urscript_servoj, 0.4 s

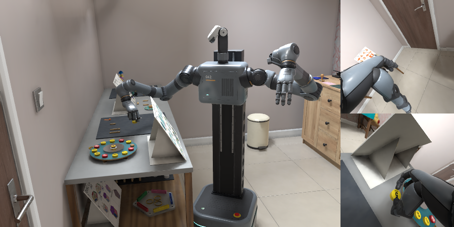R joints -30 47 47 116 97 -97 -59, 307 -508 112, 1 1 -100, 60 80 1, 12, tips 17 26 108, 26 65 110, 6 44 69, -13 41 61. L joints 13 75 24 127 77 -99 33, 477 374 357, 0 0 -100, -100 0 0, 96, tips 17 13 122, 29 -106 123, 6 -107 125, -18 -107 121. Torso joints 626. Base. Camera 1896 459 736, -87 -39 -30, -39 92 -5
servoj([-0.5228, 0.8212, 0.8273, 2.0330, 1.6861, -1.6888, -1.0273]) # right
rq_move(222) # right
set_thumb([0.017, 0.026, 0.108]) # right
set_index([0.026, 0.065, 0.110]) # right
set_middle([0.006, 0.044, 0.069]) # right
set_ring([-0.013, 0.041, 0.061]) # right
servoj([0.2290, 1.3069, 0.4247, 2.2245, 1.3404, -1.7214, 0.5845]) # left
rq_move(0) # left
set_thumb([0.017, 0.013, 0.122]) # left
set_index([0.029, -0.106, 0.123]) # left
set_middle([0.006, -0.107, 0.125]) # left
set_ring([-0.018, -0.107, 0.121]) # left
set_torso([0.626])
set_base([0.000, 0.000, 0.0000])

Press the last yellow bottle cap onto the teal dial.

servoj([-0.1860, 0.9833, 0.4585, 1.8381, 1.6774, -1.6596, -1.1237]) # right
rq_move(255) # right
set_thumb([0.020, 0.038, 0.103]) # right
set_index([0.025, 0.052, 0.103]) # right
set_middle([0.006, 0.044, 0.067]) # right
set_ring([-0.013, 0.041, 0.060]) # right
servoj([0.2297, 1.3075, 0.4235, 2.2237, 1.3407, -1.7211, 0.5846]) # left
set_base([0.000, 0.000, -0.0004])
